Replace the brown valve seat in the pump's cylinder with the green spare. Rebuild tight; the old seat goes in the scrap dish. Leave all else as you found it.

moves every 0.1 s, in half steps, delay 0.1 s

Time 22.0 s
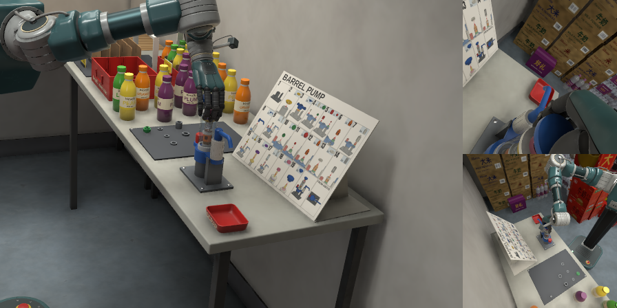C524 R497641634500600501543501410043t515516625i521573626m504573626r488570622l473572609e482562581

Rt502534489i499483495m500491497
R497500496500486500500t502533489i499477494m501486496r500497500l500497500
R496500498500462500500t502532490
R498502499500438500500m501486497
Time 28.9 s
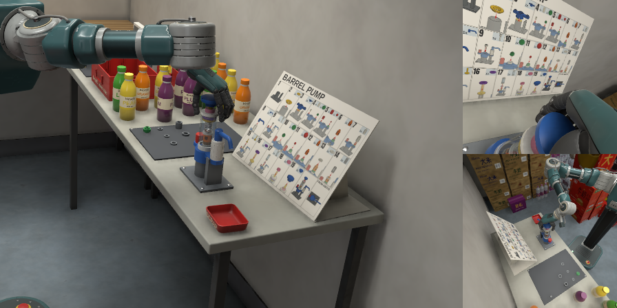C524 R497641635500600501594500467060t515509624i521584625m503584625r488585622l473587609e484577561

R496498498497598501500e500462574
R496496498499578502500e495462554
R496498498499548502500
hold
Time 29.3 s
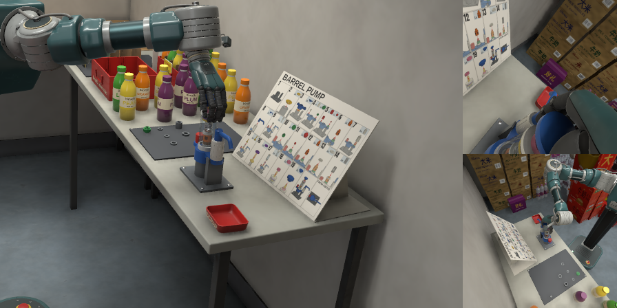C524 R497641634500600500550500414060t515509624i521584625m503584625r488585622l473587609e484571577

hold
R497498501500500500500
hold
hold
hold
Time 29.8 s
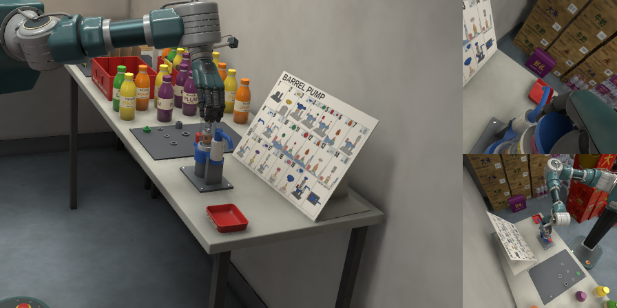C524 R497641634500600500543500409060t515509624i521584625m503584625r488585622l473587609e484571579

Rt500504500i500496500m501496500r500496500l500496500
Rt500510500i500491500m501491500r500491500l500491500
Rt500512500i500488500m500488500r500488500l500489500
Rt500511500i500488500m500488500r500488500l500489500
R496498500500492500500t501500500i500493500m500494500r500491500
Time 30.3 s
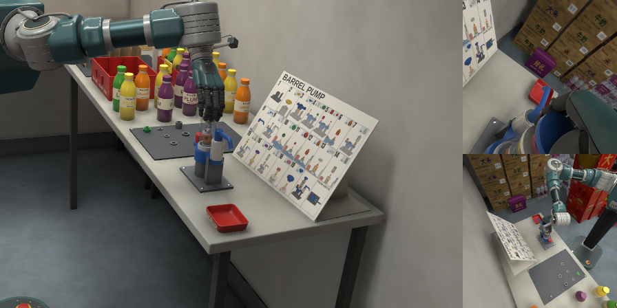C524 R497641634500600500543500410045t515516624i521576626m504576625r488576622l473578609e484571579

R496500500500470500500t501514497i500493498m500498498r500498500l500497500
R497502501500446500500t502528493i499488497m500496498
R496502503500422500500t502537488i499484495m500494497
R497500501500410500500t502534490i499482496m501492498
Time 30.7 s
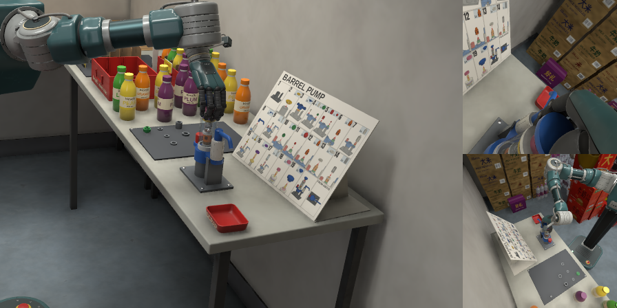C524 R497641634500600500561500420042t516518624i521574625m504574625r488570622l473572609e484571576

R496500498500404500500t502534489i499479495m501488497r500497500l500498500
R498502499501404498500i499478495
R498502499500404500500
R496502498500404500500
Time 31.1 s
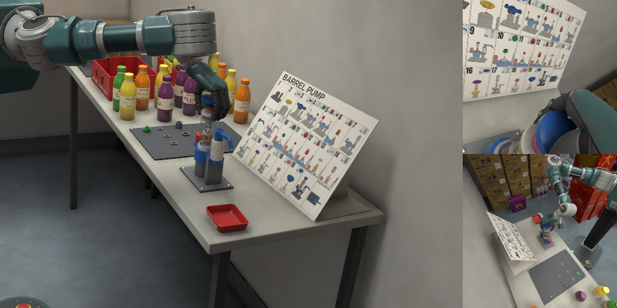C524 R496641635500600500597500477040t516520624i521575625m504574625r488568622l472571609e483573560

R496504498500402500500
R496504498502402501500
R496504498502404501500
R497502496500404500500
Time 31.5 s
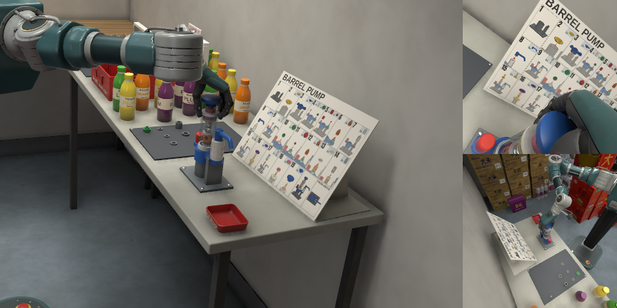C524 R496641635500600500588500547040t516520624i521575625m503574625r488567622l472570609e477580540

R497504496499402502500t500533490
R497502496501402503500
R497502496501404503500
R497502496501404503500
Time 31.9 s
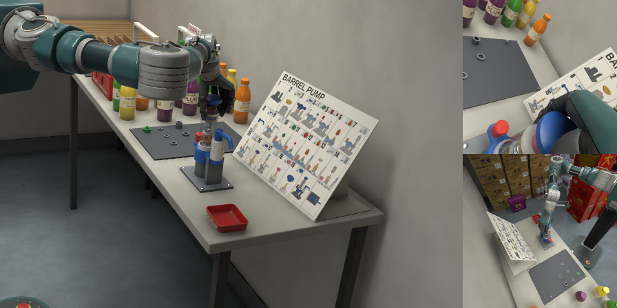C524 R496641634501600499544501590040t516520624i521575626m503575625r488567622l472570609e472585531

R497502496501404503500
R497502496499404502500
R498502499499402502500
R498502499499402502500
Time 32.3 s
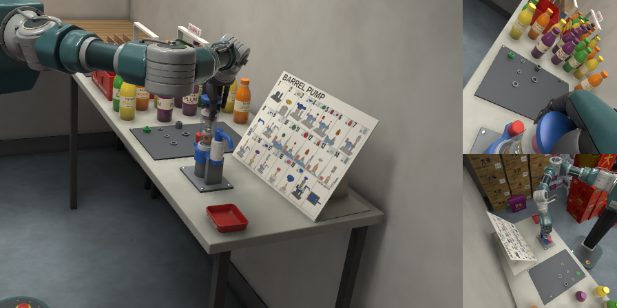C524 R496641634501600500467501594040t514520624i521575626m503575625r488567622l472570609e475584537

R498502499499402502500
R498502499499402502500
R498502499499402502500
R498500499497404501500
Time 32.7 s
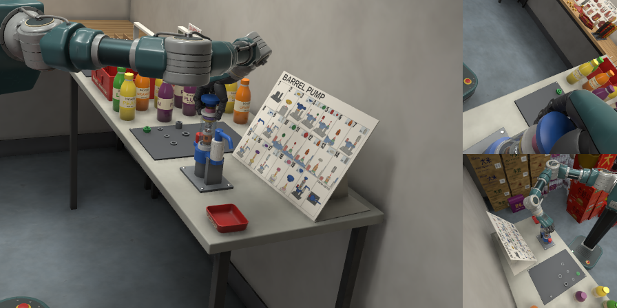C524 R496641633501600501418501557040t514520624i521575626m503575625r488567622l472570609e482584553

R496500500497404501500
R496502500497402501500
R497500501498404499500
R497500501498416499500
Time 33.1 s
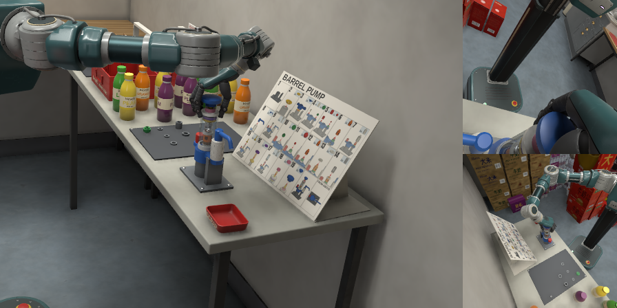C524 R497641633500600501402501480040t514520624i521574626m503575625r488567622l472570609e486584570

R496502500497432501500
R496502500497460501500
hold
R496500500500498500500
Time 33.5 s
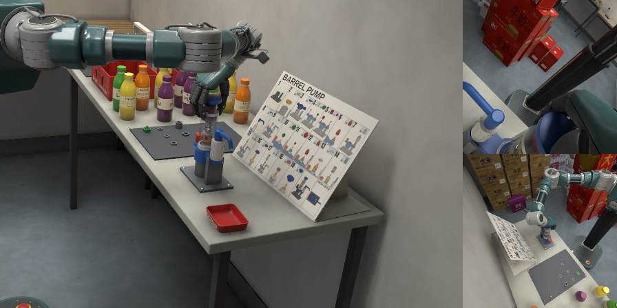C524 R497641634500600500423500436040t514520624i521574626m503575625r488567622l472570609e486584577

hold
Rt502528492i499483496m501490497e500494504
Rt501511498i500493499m500496499
Rt500499500i500501500m500501500e499488506
